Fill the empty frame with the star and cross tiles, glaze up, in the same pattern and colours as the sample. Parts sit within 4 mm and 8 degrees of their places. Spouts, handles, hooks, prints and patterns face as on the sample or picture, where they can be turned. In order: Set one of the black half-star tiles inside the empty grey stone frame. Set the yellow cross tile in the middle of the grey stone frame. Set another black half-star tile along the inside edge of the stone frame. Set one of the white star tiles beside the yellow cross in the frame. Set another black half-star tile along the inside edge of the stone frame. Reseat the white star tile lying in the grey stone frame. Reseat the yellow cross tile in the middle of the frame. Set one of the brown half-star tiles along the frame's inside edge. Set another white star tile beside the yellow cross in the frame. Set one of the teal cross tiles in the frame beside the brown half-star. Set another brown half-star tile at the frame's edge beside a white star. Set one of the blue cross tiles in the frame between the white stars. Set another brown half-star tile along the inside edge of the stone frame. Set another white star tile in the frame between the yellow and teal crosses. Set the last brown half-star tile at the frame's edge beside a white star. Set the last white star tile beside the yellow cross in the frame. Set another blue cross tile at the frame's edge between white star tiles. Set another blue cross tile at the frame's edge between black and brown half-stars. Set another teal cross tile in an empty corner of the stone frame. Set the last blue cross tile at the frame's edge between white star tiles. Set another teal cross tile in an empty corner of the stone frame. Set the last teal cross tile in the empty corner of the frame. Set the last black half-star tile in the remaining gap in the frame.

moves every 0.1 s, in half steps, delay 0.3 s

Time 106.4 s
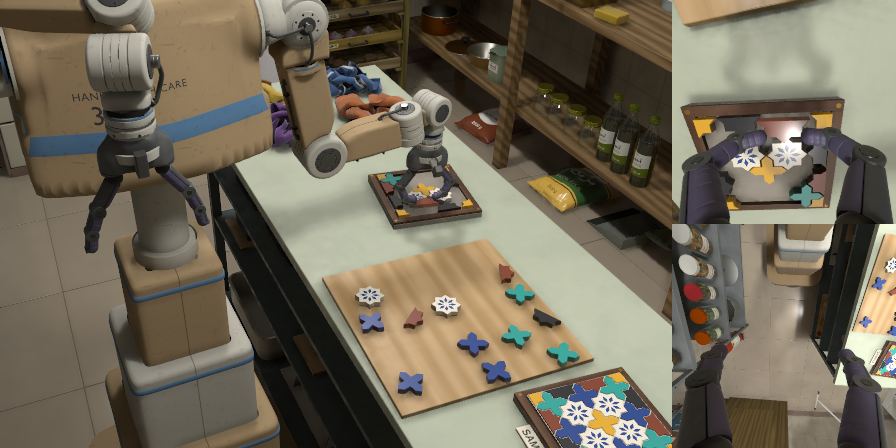C535 R438654461500600500591500541126t500426646i500574647e387583479 L551752625500600499403500476035t500526630i500474630e491699593

hold
hold
L498498501
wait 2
L494498502499502498500
L490498503498506494500
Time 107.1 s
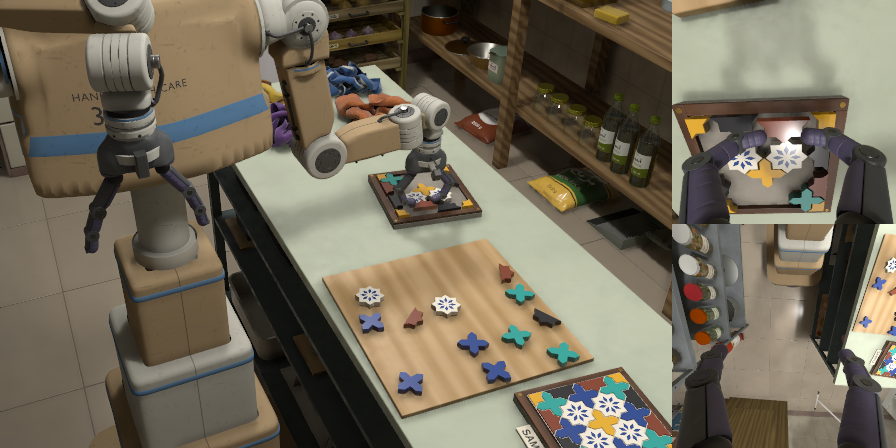C535 R438654461500600500591500541126t500426646i500574647e387583479 L550754626500600500403500476035t500526630i500474630e491699593

L492502502
L496506501
L498510501
L498510501
L499508502
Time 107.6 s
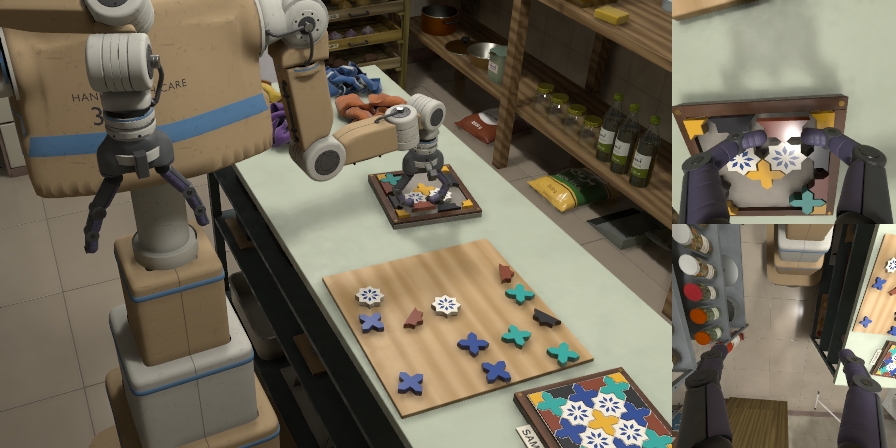C535 R438654461500600500591500541126t500426646i500574647e387583479 L549755626503600499402503478035t500526630i500474630e490700591

L498504501
L498500501
hold
hold
L498498501t500495498i500507498
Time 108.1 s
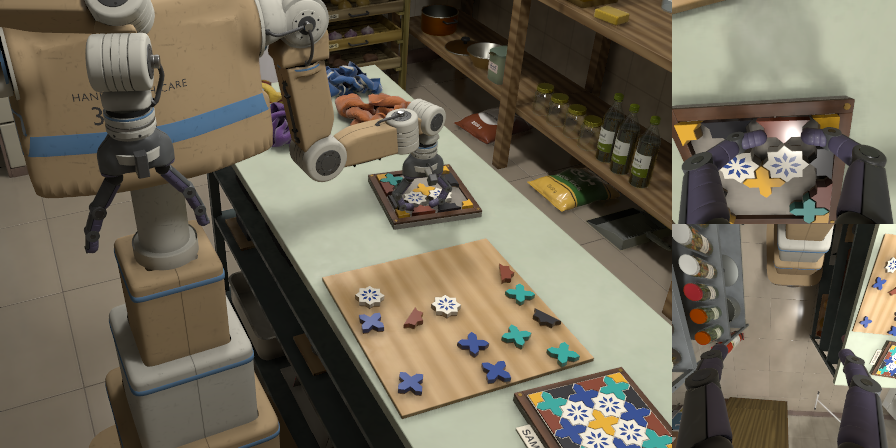C535 R438654461500600500591500541126t500426646i500574647e387583479 L550758626503600499402503478035t500526630i500474630e491700590

L498500501t500498499i500503499
L496498501t500501500i500499500
L496496501t500504500i500497500
L498494501i500496500
L498490501i500497500
L498480499t500502500
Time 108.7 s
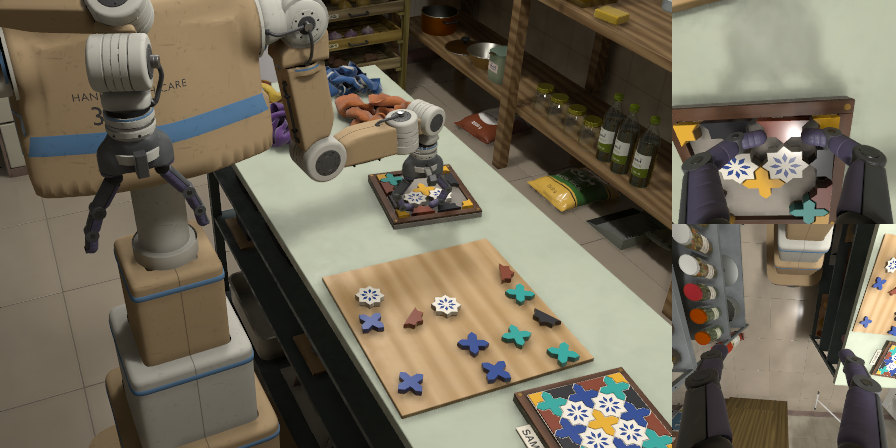C535 R438654461500600500591500541126t500426646i500574647e387583479 L549758626503600499402503478036t500526630i500474631e491700590

L498474494
L502470479
L509470458t500498500i500501500
L515478434500502500500t500495500i500504499
L519488410t500498500i500501500
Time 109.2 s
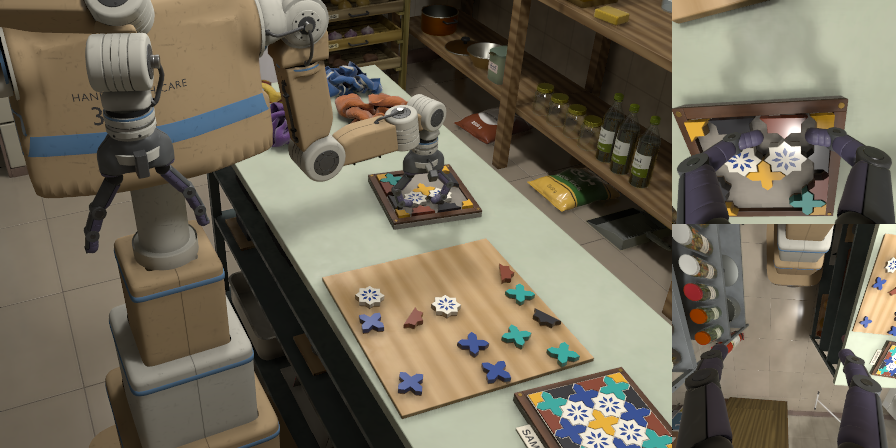C535 R438654461500600500591500541126t500426646i500574647e387583479 L550754625503600499402503478043t500530630i500471631e490700591

L518494400t500497500i500504499
L515496398498502501500t500501500i500500501
L509498404
L505498407498502501500i500499500
L498496409
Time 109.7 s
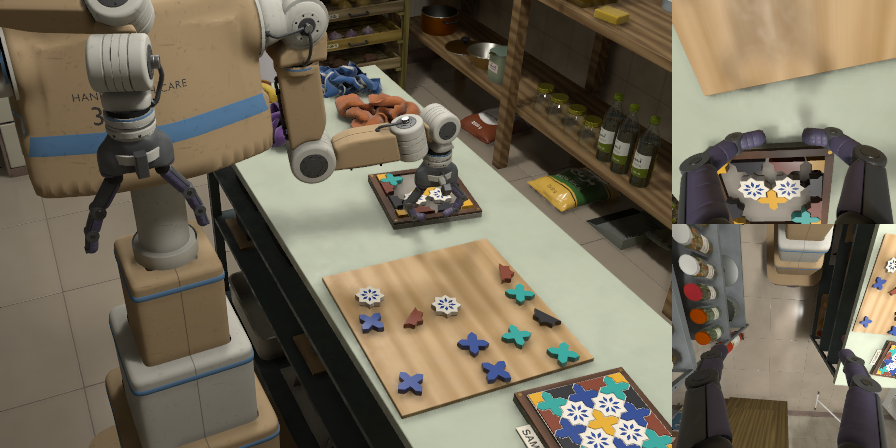C535 R438654461500600500591500541126t500426646i500574647e387583479 L555750603502600500402502479037t500527630i500473630e487700590

L489496410498502501500
L481496410
L474496414498502501500
L465496418
L457496421498502501500
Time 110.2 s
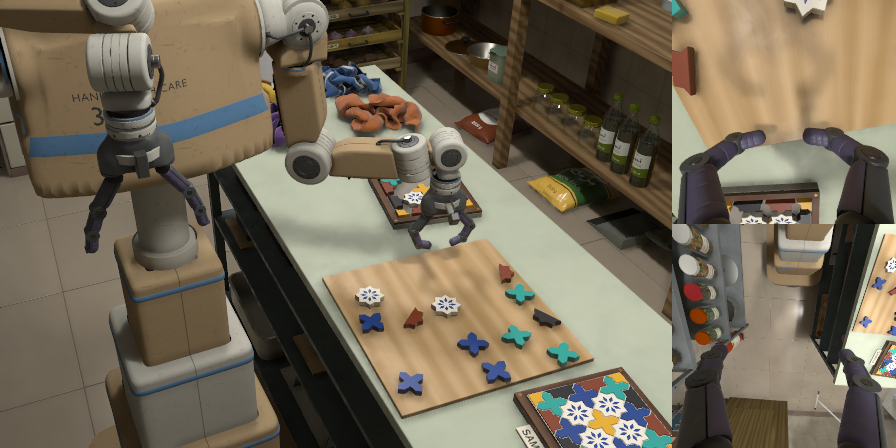C535 R438654461500600500591500541126t500426646i500574647e387583479 L554750577501600500402501481038t500528630i500473630e488700589

L450496425
L442498427498502501500
L435498429
L427498431498502501500
L424500434499502502500
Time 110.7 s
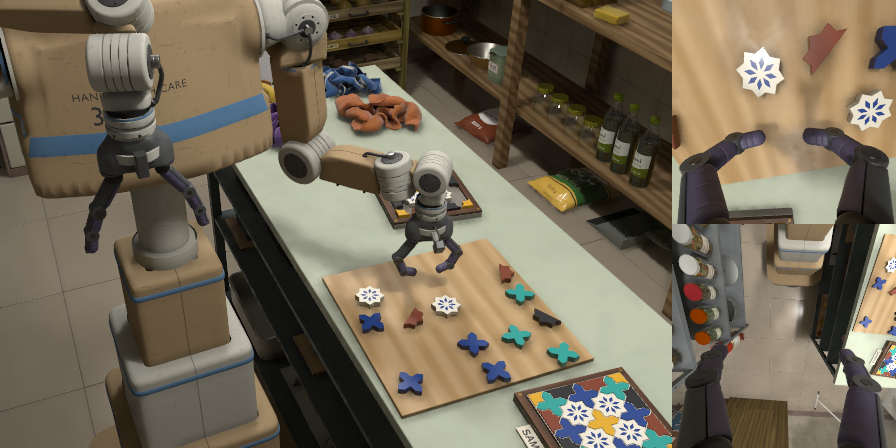C535 R438654461500600500591500541126t500426646i500574647e387583479 L544750555501600500402501483038t500528630i500473630e486700589

L422504436499502502500
L431512446
L445518459498502501500
L463520473
L477518486
